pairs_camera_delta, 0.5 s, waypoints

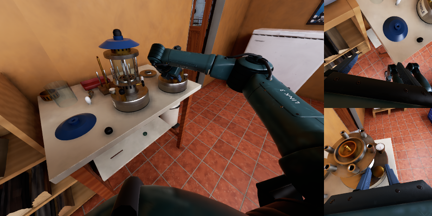R 76 -164 593, 45 19 87, 77 40 -49, 39. L -436 81 212, 1 42 91, 100 2 -2, 110. Base. Camera 345, 0 -77 -64

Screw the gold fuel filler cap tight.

R: position x=+0 y=-2 z=-1 rotation rx=+0.3 ry=-33.0 rz=-27.4 | L: position x=+0 y=+0 z=+0 rotation rx=+0.0 ry=+0.1 rz=+0.2 | base forward=+0 left=+0 turn_left=+0.0
